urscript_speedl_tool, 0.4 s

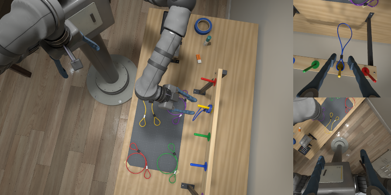R -227 622 250, 0 100 0, -72 0 -69, 124. L 195 870 131, 81 55 -19, 23 -1 97, 41. Camera 1208, 0 98 19, 100 0 0

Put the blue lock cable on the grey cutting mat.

speedl(in_tool([0.000, 0.000, 0.000, 0.00, 0.00, 0.00]), a=5) # right
rq_move(0) # right
speedl(in_tool([-0.006, 0.001, 0.014, 0.00, 0.00, 0.00]), a=5) # left
rq_move(171) # left
